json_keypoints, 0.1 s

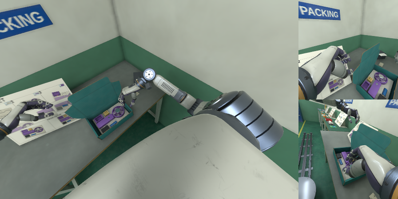R 440 -127 984, -25 41 -88, 53 81 24, 26, tips 15 27 124, 21 67 126, 4 68 125, -12 67 122, -28 69 109. L 579 201 1079, 6 -71 -70, -89 28 -36, 26, tips 15 -25 125, 21 -66 125, 4 -67 125, -13 -67 122, -28 -69 109. Base. Camera 107 -42 1517, 45 -33 -83, -60 -80 0
{"right": {"points": [469.9, -177.2, 1088.9, 428.3, -146.0, 978.3, 452.5, -108.9, 989.1], "thumb": [15.3, 26.9, 124.3], "index": [20.8, 67.2, 125.5], "middle": [4.1, 67.7, 125.3], "ring": [-12.4, 66.9, 121.8], "little": [-28.0, 69.5, 109.3]}, "left": {"points": [571.8, 285.7, 1163.7, 558.4, 207.4, 1070.8, 599.7, 194.3, 1087.4], "thumb": [15.0, -25.3, 124.5], "index": [20.5, -66.2, 125.5], "middle": [3.8, -67.1, 125.3], "ring": [-12.6, -66.9, 121.6], "little": [-27.6, -69.3, 109.3]}, "base": [0.0, 0.0, 0.000]}

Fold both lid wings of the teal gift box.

{"right": {"points": [483.2, -210.3, 1101.3, 432.7, -167.8, 998.7, 460.9, -136.3, 1007.0], "thumb": [15.3, 28.2, 124.3], "index": [20.8, 65.8, 125.5], "middle": [4.1, 66.7, 125.3], "ring": [-12.4, 66.7, 121.8], "little": [-27.9, 69.3, 109.3]}, "left": {"points": [591.1, 291.9, 1157.5, 567.7, 210.2, 1070.2, 608.5, 200.6, 1078.7], "thumb": [15.0, -27.7, 124.5], "index": [21.0, -65.7, 125.5], "middle": [3.8, -66.3, 125.3], "ring": [-12.6, -66.7, 121.6], "little": [-27.5, -68.9, 109.3]}, "base": [0.0, 0.1, 0.000]}
